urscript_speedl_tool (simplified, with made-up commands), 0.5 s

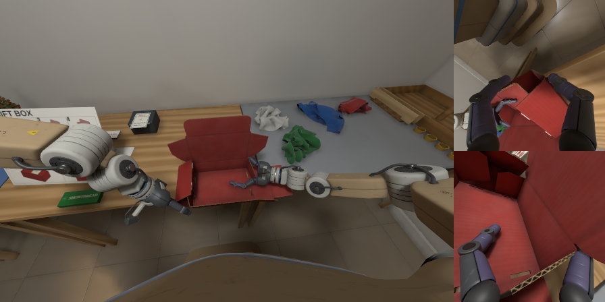R 34 536 341, -92 23 31, 20 -42 89, 101, tips 0 -59 146, 0 59 147. L -157 495 173, 32 95 4, -82 26 52, 66, tips 0 42 146, 0 -41 147. Base. Head -7 51. Camera 1374, 0 77 63, 100 0 0

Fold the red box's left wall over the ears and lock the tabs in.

right: speedl(in_tool([-0.001, 0.000, -0.001, 0.00, 0.00, 0.00]), a=5)
right: rq_move(57)
right: set_thumb([0.000, 0.000, 0.000])
right: set_index([0.000, -0.002, -0.001])
left: speedl(in_tool([-0.036, 0.010, 0.029, -0.49, 0.00, 0.03]), a=5)
left: rq_move(121)
left: set_thumb([0.000, 0.000, 0.000])
left: set_index([0.000, 0.000, 0.000])
set_base([0.000, 0.000, 0.002])
set_head([0.00, 0.00])
